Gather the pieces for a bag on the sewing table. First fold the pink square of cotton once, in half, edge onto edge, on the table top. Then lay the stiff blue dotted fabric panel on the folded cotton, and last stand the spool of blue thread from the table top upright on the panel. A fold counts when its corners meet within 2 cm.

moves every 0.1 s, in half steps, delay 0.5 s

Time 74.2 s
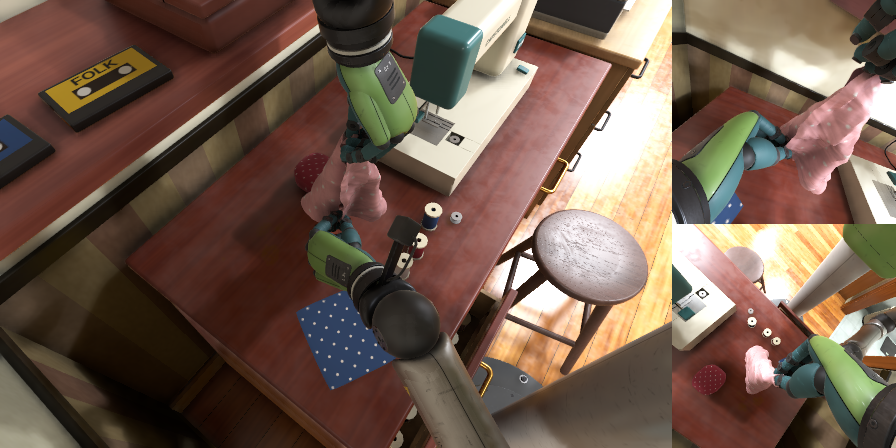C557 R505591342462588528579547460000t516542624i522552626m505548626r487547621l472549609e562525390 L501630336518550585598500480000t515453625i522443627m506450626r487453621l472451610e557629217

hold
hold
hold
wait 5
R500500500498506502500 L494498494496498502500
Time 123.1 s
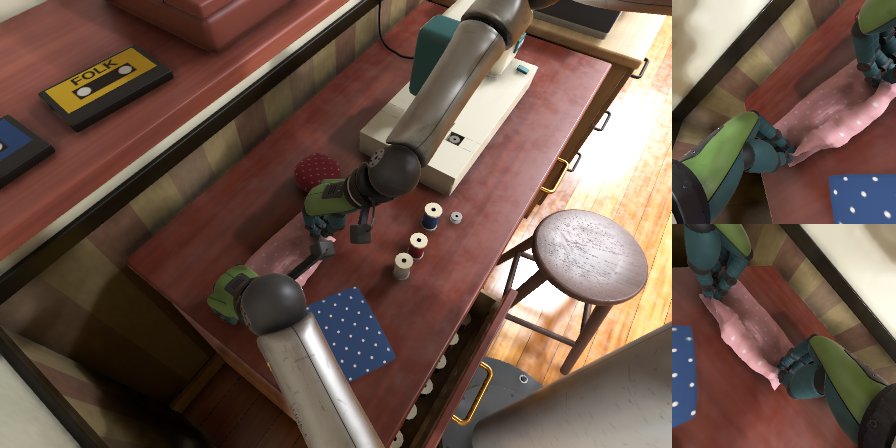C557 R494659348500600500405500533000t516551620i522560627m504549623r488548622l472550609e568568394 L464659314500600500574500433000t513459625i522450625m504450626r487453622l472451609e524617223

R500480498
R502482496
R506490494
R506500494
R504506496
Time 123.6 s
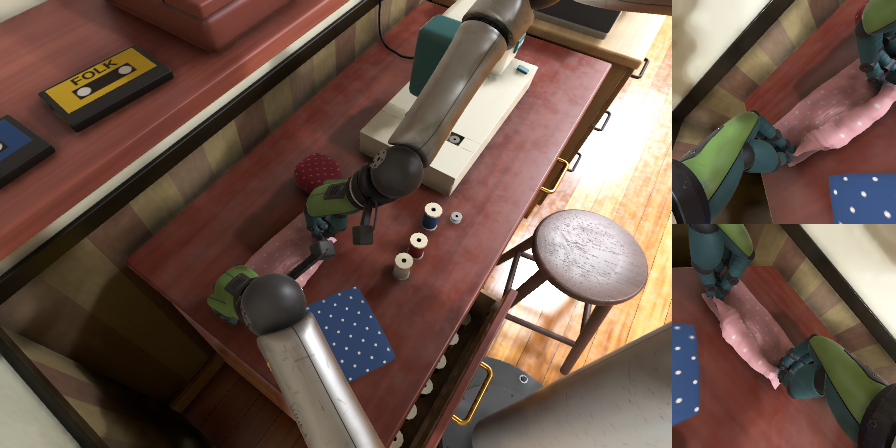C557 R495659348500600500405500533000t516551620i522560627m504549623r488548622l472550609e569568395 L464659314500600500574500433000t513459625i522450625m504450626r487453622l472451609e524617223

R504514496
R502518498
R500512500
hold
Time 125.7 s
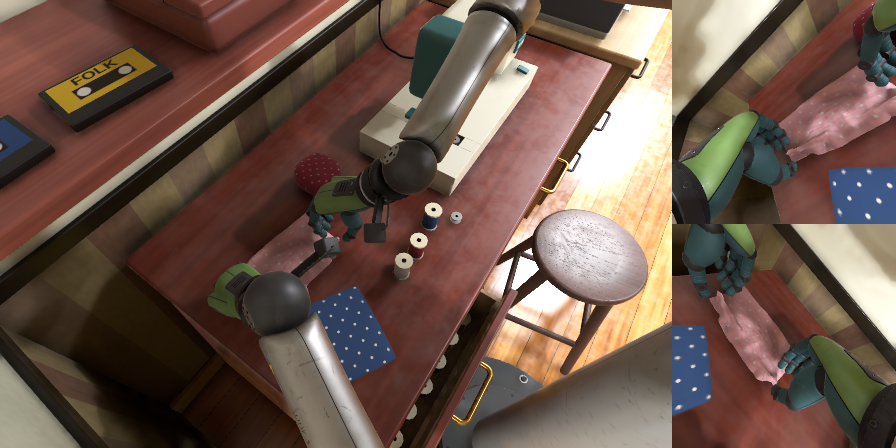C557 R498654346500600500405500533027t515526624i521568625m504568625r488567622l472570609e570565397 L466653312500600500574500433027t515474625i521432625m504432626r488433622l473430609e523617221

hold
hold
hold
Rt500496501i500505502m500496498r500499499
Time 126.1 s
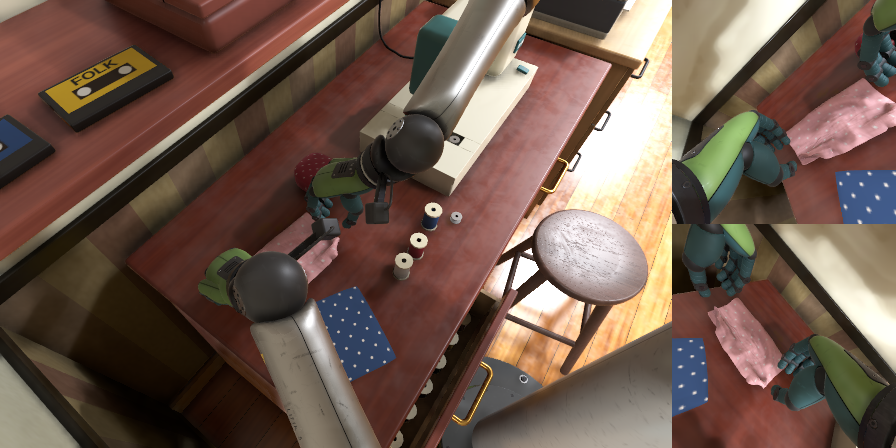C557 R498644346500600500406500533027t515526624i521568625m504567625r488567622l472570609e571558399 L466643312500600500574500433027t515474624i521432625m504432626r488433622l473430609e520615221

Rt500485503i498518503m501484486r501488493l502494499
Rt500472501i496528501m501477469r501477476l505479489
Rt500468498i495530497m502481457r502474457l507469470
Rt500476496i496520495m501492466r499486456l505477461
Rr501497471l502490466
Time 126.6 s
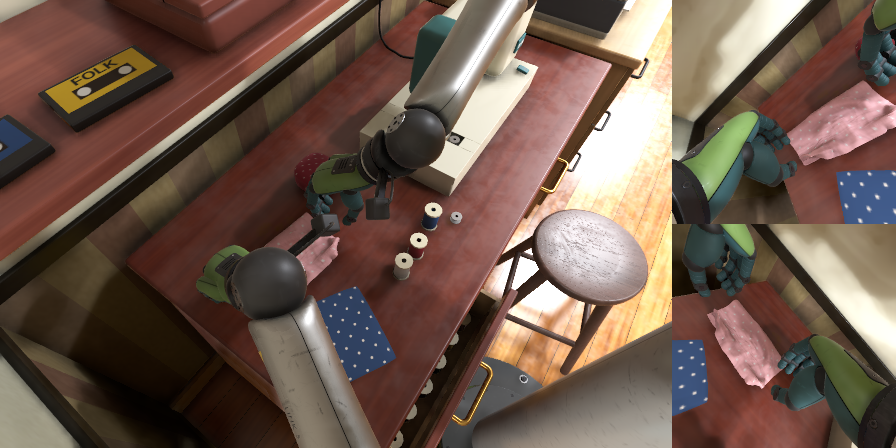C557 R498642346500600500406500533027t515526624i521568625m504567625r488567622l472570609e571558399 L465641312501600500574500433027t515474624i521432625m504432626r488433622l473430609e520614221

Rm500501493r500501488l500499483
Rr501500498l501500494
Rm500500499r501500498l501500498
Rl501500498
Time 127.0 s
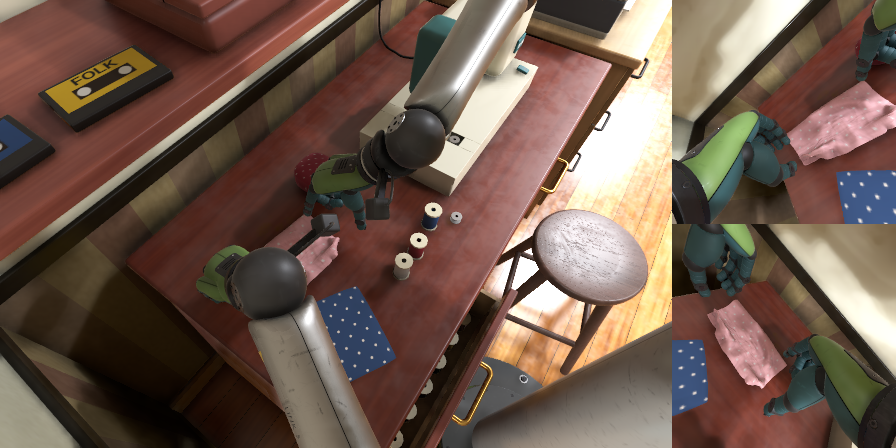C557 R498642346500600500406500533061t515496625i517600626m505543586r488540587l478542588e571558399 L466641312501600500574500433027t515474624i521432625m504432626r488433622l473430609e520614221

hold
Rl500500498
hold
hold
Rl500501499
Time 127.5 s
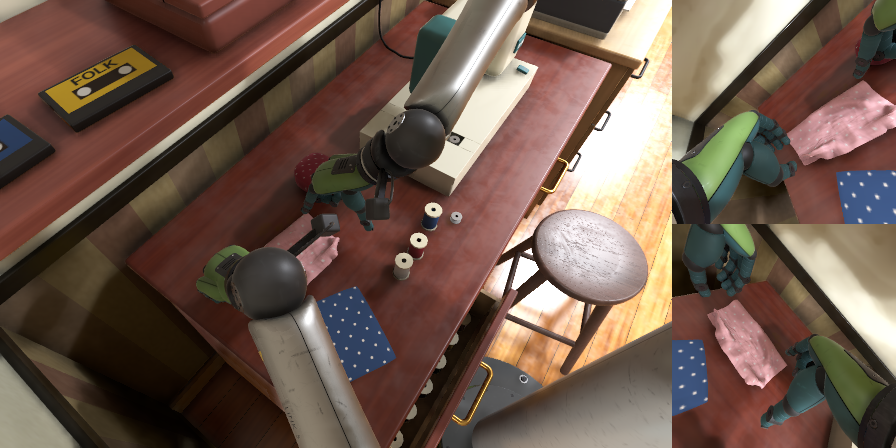C557 R498642346500600500406500533070t515488623i515601625m506543574r490540567l479538563e571558399 L466641312501600500574500433027t515474624i521432625m504432626r488433622l473430609e520615221

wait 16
R498502494502494500500t500509501i500496500 L490498499500498500500
R499502486502486502500t500515501i500491500 L476496499500496500500
R497504476502476502500t500516501i500490500 L462496496500494500500
R496506470504470500500t500513500 L452494495500494502500
R494506468506468500500t500507500i500493499 L448494495502492502500
R496506468504466500500t500506500i500496500e485486489 L446494495502492500500
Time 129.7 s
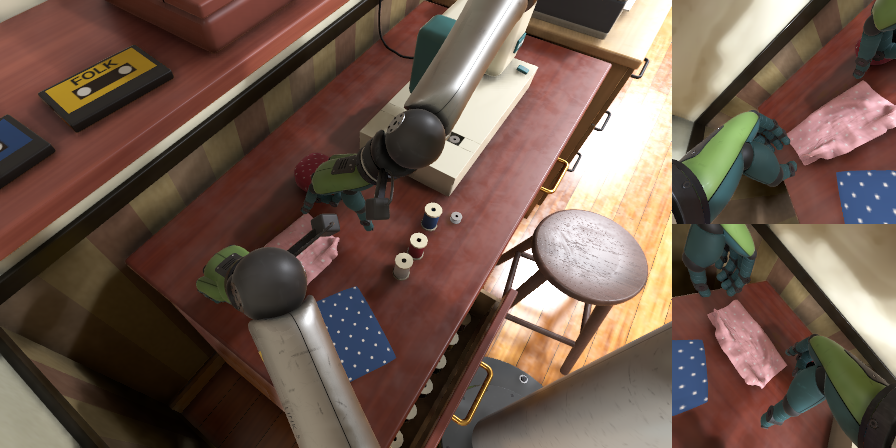C557 R498642346500600500405500532069t515488623i515601625m506543574r490540566l479539560e571558399 L465641312501600500574499433027t515474624i521432625m504432626r488433622l473430609e520615221

R496504468504466502500i500496500 L446492495500492500500
R496504468504468502500t500505500i500496500l500500499 L448494495500492500500
R496508468504468500500t501515499i501486499m500500497r500500498l500500498 L448494495500492500500
R496510470504468500500t500502500i500497500m501500500r499500500l500500499 L448494495500492502500
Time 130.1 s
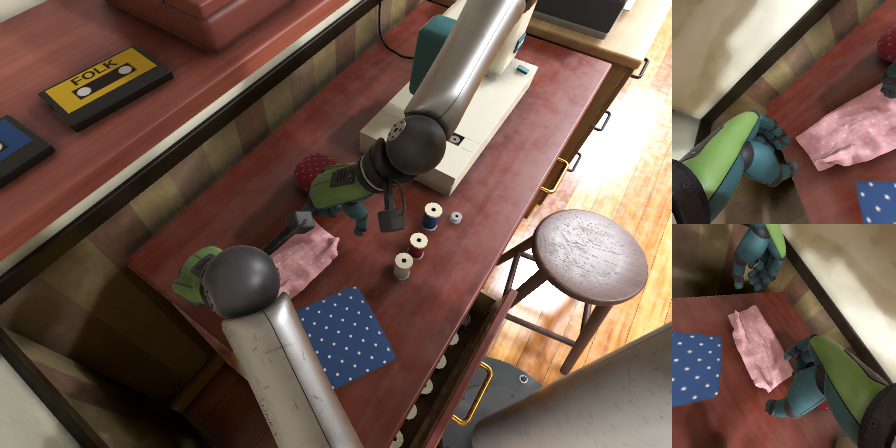C557 R497643341499600502401499514045t515506624i515590626m506543574r490540566l479539560e569557398 L456640311500600500577500437027t515474624i521432625m504432626r488433622l473430609e517613223

R494522462504466500500t500496500i500503500m500500501r500500501l500500501 L448492495500492502500
R494534454502468500500i499507500r500500501 L450492495500492500500
R494536458502474502500 L458494496500492500500
R496528470502482502500 L472498497
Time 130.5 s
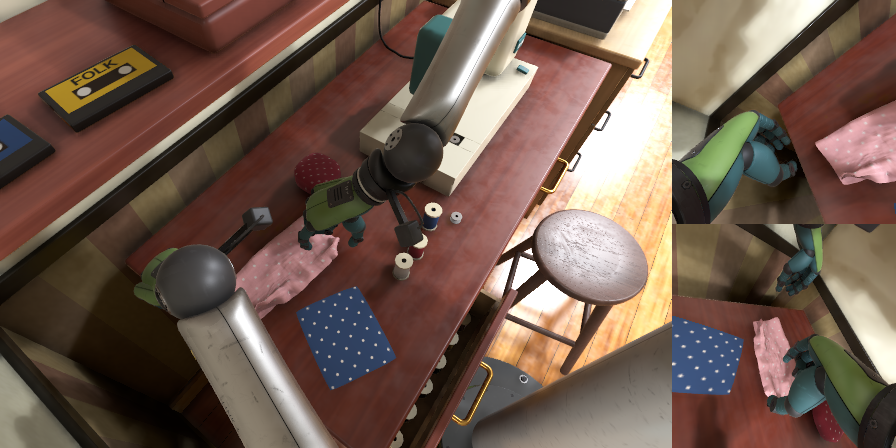C557 R496644333497600505401498489036t515512624i515583625m506543574r490540566l479539560e566555396 L445639310501600500581500441027t515474624i521432625m504432626r488433622l473430609e513609227

R499516484 L486498499500498502500
R498506494500498500500
hold
hold
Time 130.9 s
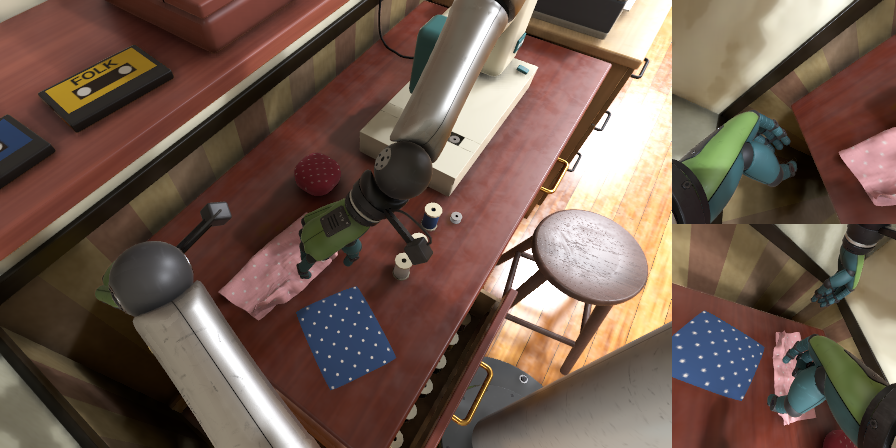C557 R495649326496600507406499467036t515512624i516583625m506543574r490540566l478539560e561555391 L435638309500600500584500446027t515474624i521432625m504432626r488433622l473430609e509605231

hold
R500514502500498500500e506516502
R500528502500496500500e512534503
R500534502500496500500e510536501
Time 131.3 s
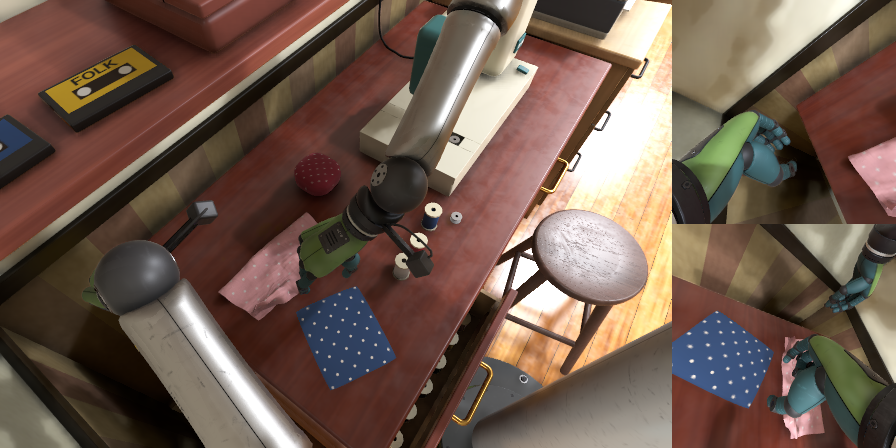C557 R494653322495600508409498459038t515511624i515584625m506543575r490540566l478539560e559558388 L431637309500600500585500448027t515474624i521432625m504432626r488433622l473430609e507604233

R500532502500496500500
R500526500
R500520500
R500510500
hold
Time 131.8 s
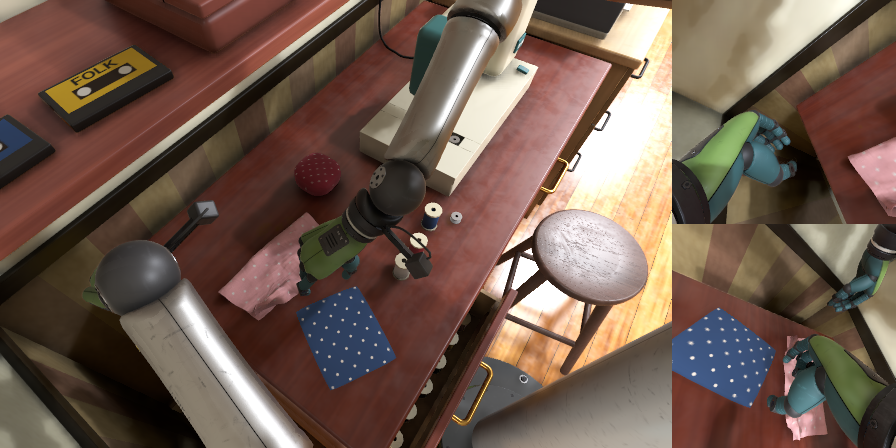C557 R494656322495600508409498458038t515511624i515584625m506543575r490540566l478539560e560561388 L431637309500600500585500448027t515474624i521432625m504432626r488433622l473430609e507604232

hold
R504504496
R507502490498500502500
R509502472498492502500
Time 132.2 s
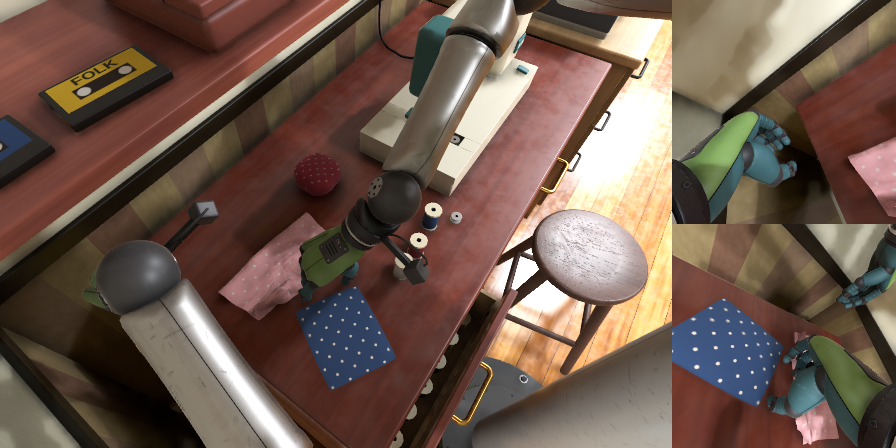C557 R494661322495600507410498456038t515510624i515584625m506543575r490540566l478539560e560566387 L431637309500600500585500448027t515474624i521432625m504432626r488433622l473430609e507604232

R510502458500482502500t502501501e493510488
R513502451500476500500e493514486
R515502449498476500500t503501501
R515504451498478500500
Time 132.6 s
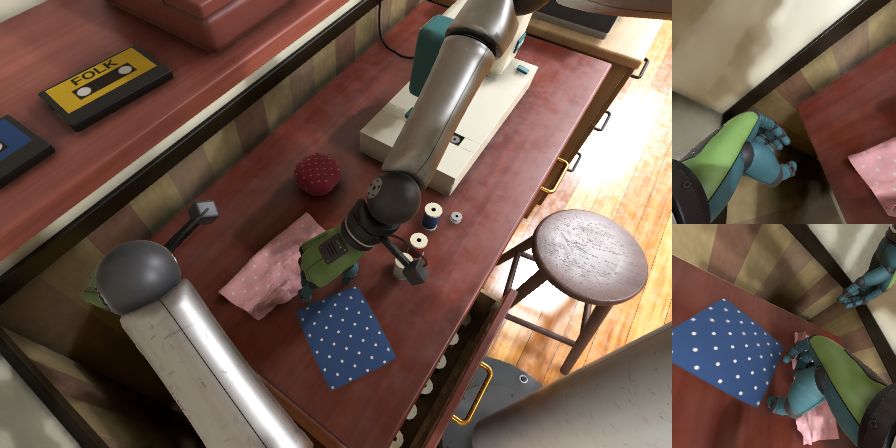C557 R494661322495600508410499456038t515510624i515584625m506543575r490540566l478539560e560566387 L431637309500600500585500448027t515474624i521432625m504432626r488433622l473430609e507604232

R517504453500478500500i500498500e489506483
R520504455500478500500t503509500i501491500m500500498r500500499l501500499e495516488
R523504453498478500500t503518498i501482498m500500497r500500497l501500497e499518488
R525502451498476502500t504525496i502478496m500500497e497516488
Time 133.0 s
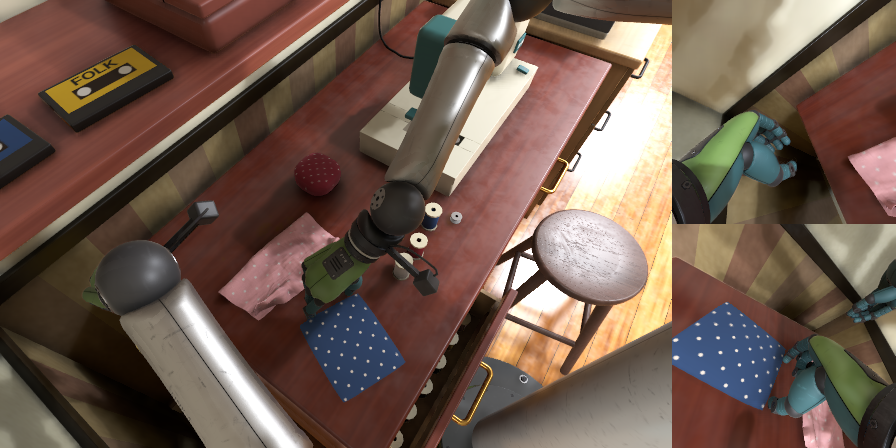C557 R496661314494600507416498446039t513509624i515584625m506543575r490540566l478539560e559567385 L431637309500600500585500448027t515474624i521432625m504432626r488433622l473430609e507604232

R527504453498478502500t503496500i499509501m500500501r500500501l500500501e493508486
R528502457498480500500t502486501l500500502e489500483
R528500461500482500500t501481502i499517502e489498485
R523502473500488500500t502487501e496504492
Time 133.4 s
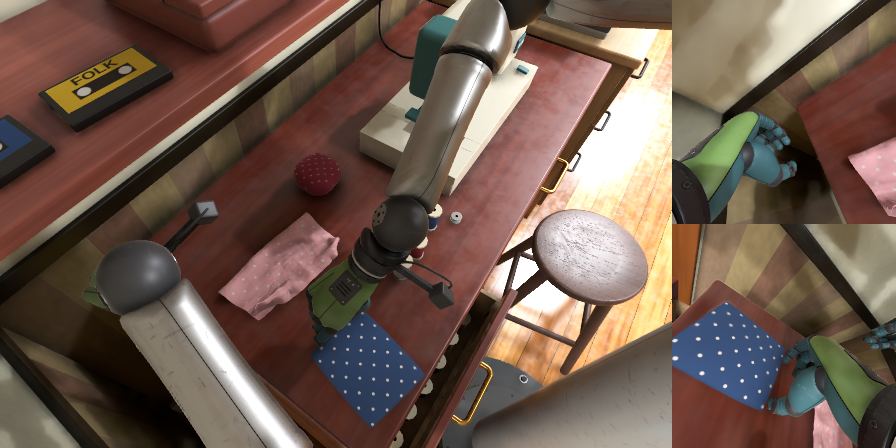C557 R499661306493600506424499435039t513509625i515582625m506543575r490540566l478539560e556568381 L431637309500600500585500448027t515474624i521432625m504432626r488433622l473430609e507604232

R519504485t502492500e502510498
hold
Rt503498500
R502502500
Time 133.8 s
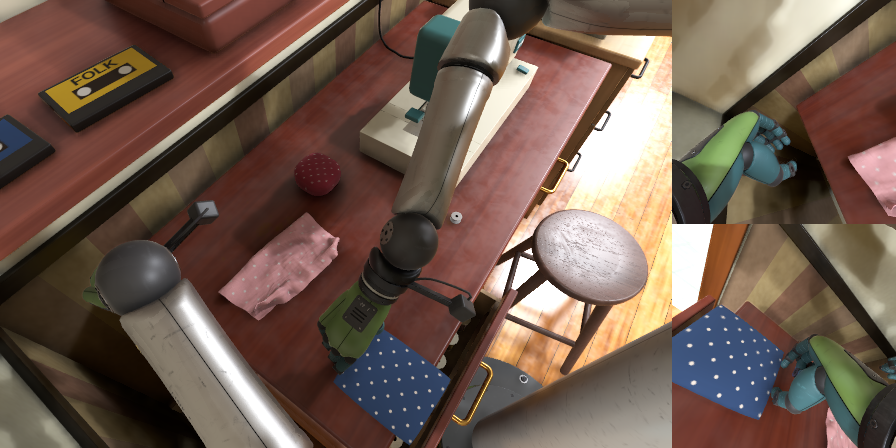C557 R505661294492600504438498422027t514518624i515578626m506543573r490540565l479539559e554569378 L431637309500600500585500448027t515474624i521432625m504432626r488433622l473430609e507604232

Rt503501500
R500500500t503497500i500505500
R500486502t503491500i500511500
R502472500t502483499i500515500
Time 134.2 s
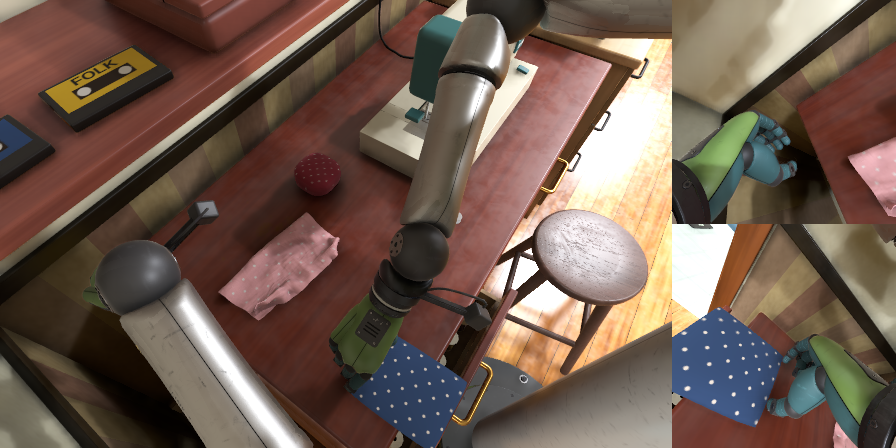C557 R509661290491600503442498418042t514506624i515583626m506543574r490540566l479539560e553569376 L431637309500600500585500448027t515474624i521432625m504432626r488433622l473430609e507604232

R516464493t499485498i500516498
R535468482500500498500i500512498
R550482473t498497499
R558496469500500498500t499499500e516538503
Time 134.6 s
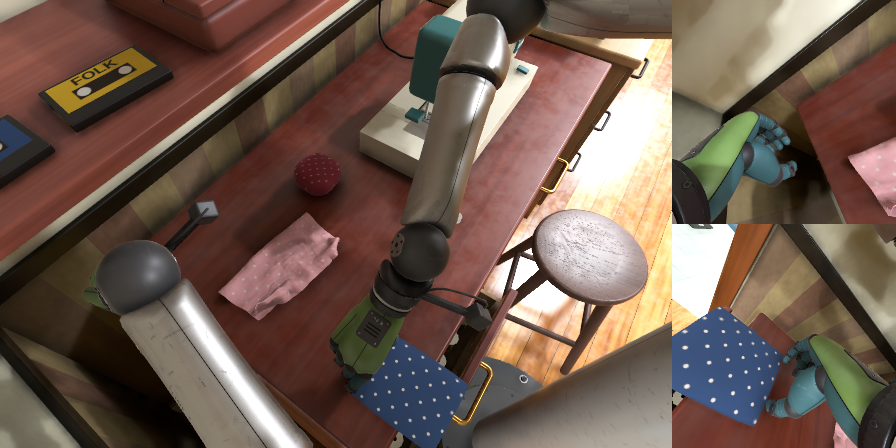C557 R509661290492600503442498418043t515506624i515583626m506543574r490540566l479539560e553569376 L431637309500600500585500448027t515474624i521432625m504432626r488433622l473430609e507604232

R562500467498500496500e524556501
R560502467e520550497
R560502465500500498500e513540491
R560500467500500498500
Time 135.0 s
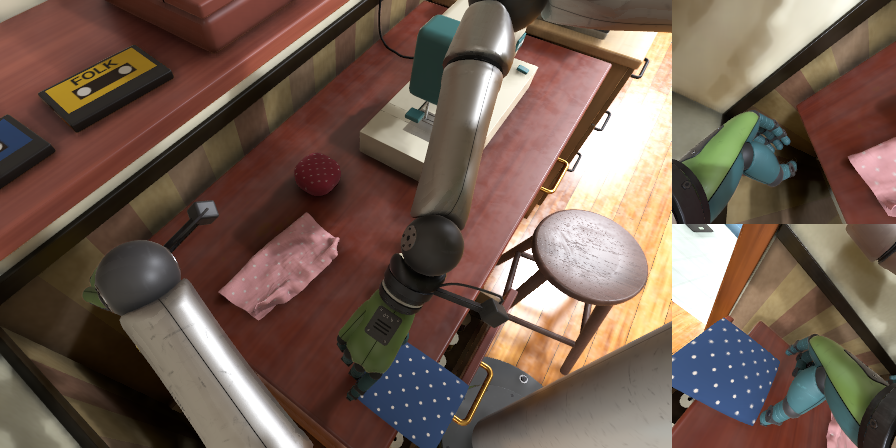C557 R513654288492600503442498419069t516489623i515603624m506543574r490540566l479539560e553567378 L431637309500600500585500448027t515474624i521432625m504432626r488433622l473430609e507604232

R547500474500500498500
R533502480
R517502489
R506500496500500498500
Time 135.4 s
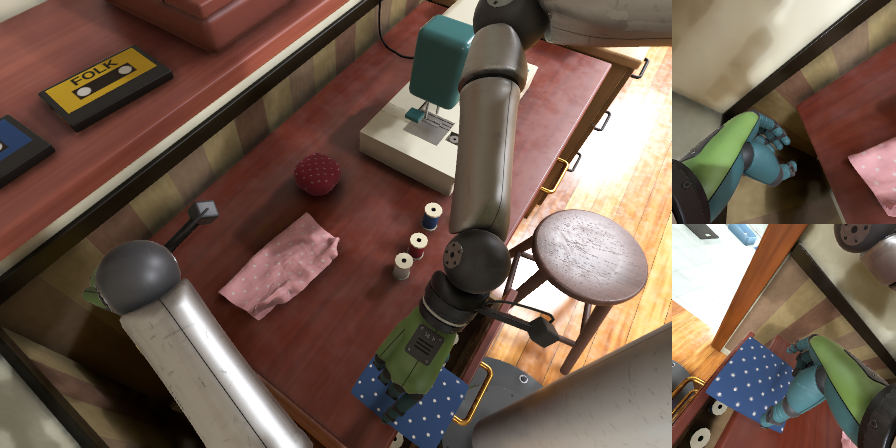C557 R526654281494600503442499419072t515488623i515606624m506543574r490540566l479539560e558576379 L431637309500600500585500448027t515474624i521432625m504432626r488433622l473430609e507604232

hold
hold
hold
Rt500499500i500502500m500500502
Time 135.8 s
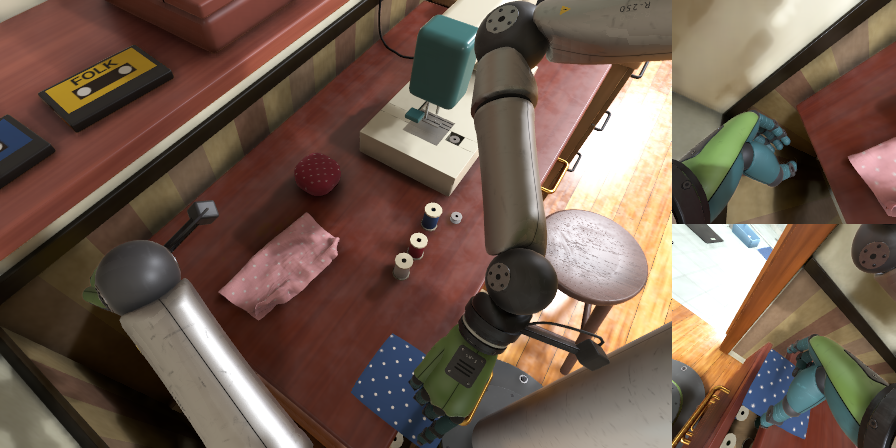C557 R536654276495600503442499419072t515488623i515606624m506543574r490540566l479539560e559582376 L431637309500600500585500448027t515474624i521432625m504432626r488433622l473430609e507604232

Rt500493497i502509496m499506515r500500504l500500502
Rt500485492i504513493m498531537r498510530l500501518
Rt502480486i505519487m498560537r495548548l496524542
Rt501483487i504518486m499572520r494583534l490564537
Rt499490491i502512489m500559498r498575511l490580508
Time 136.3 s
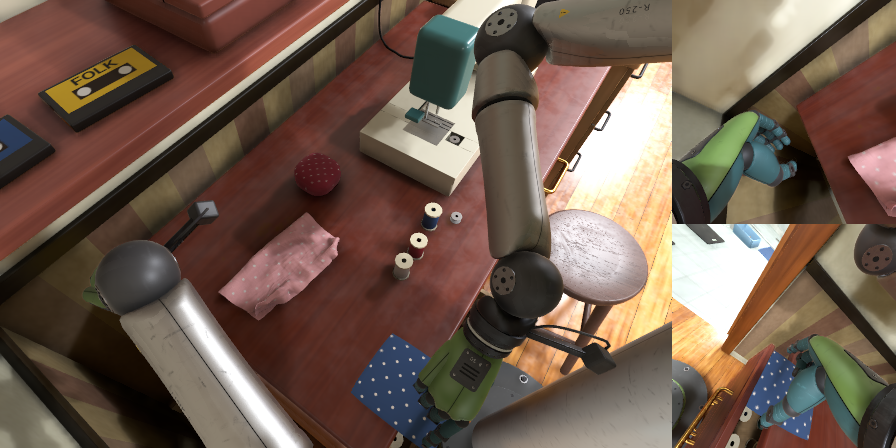C557 R537654275496600503442500419072t515488623i515606623m506543574r490540566l479539560e559583376 L431637309500600500585500448027t515474624i521432625m504432626r488433622l473430609e507604232

Rt496496496i501506494r502541493l493559486
Rm500513494r503516492l499528481
Rt500500499i500498501m500501500r502506497l502507493
R500508500t502504504i500494505m500495504r501499503l504497503
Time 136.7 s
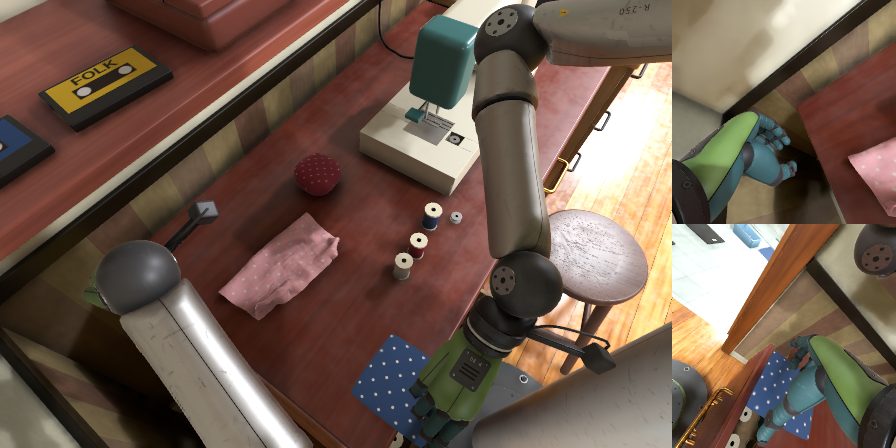C557 R537654275496600503442500419096t516470613i519621616m504585615r487565609l477548593e559583376 L431637309500600500585500448027t515474624i521432625m504432626r488433622l473430609e507604232

R498518498m500495504r500497504
R496530496500502500500t501504504i500495504m500495504r500495504l501496504e514530493
R496540496t500504504i500495504m500496504r500496503e528550492
R498542498500502502500t500504503m500496504e530548494
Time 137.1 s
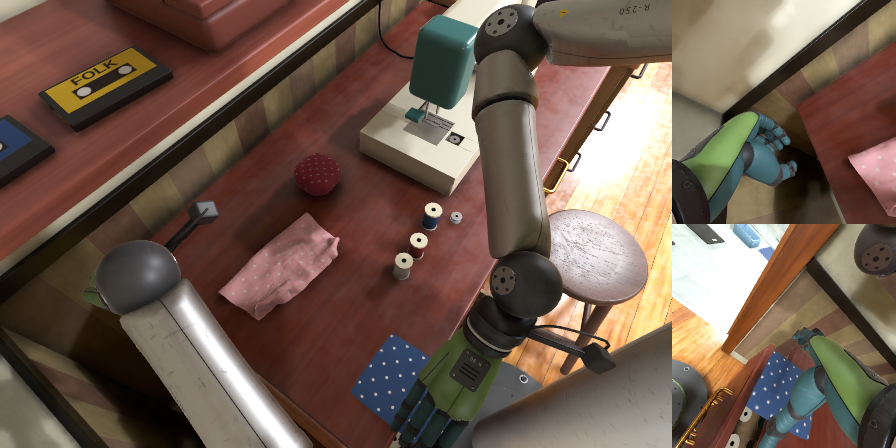C557 R537654275496600503442500419096t513464607i521630607m504630609r487626607l468622587e559583376 L431637309500600500585500448027t515474624i521432625m504432626r488433622l473430609e507604232

R500536498t500504502
R500528498t500502501m500499500
R500520500t500505503i500496502m500497501
R500512500t500499500i501500500m499500500
